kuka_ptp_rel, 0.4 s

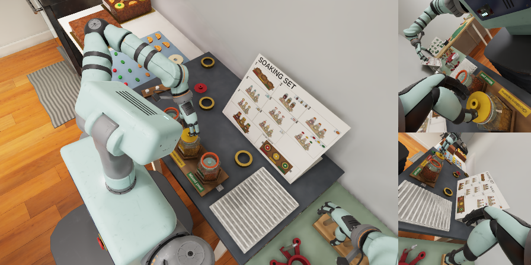R joints 86 109 -71 106 155 -74 -27, 442 -371 1053, 0 0 -100, 51 86 0, 67, tips 13 0 104, 20 79 106, 6 79 106. L joints 104 87 -86 137 134 -52 -15, 338 129 1000, 0 0 -100, 1 100 0, 28, tips 13 -19 105, 20 -60 105, 6 -60 106. Torso joints 207. Base. Camera 65 -275 1745, 33 42 -84, 81 -59 2

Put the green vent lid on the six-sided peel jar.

R: PTP_REL {A1 -0.01, A2 -0.02, A3 -0.01, A4 -0.05, A5 0.02, A6 -0.01, A7 -0.03}
L: PTP_REL {A1 -3.58, A2 15.36, A3 1.69, A4 1.35, A5 8.75, A6 -5.72, A7 -9.02}
L: GRIP(29.5)
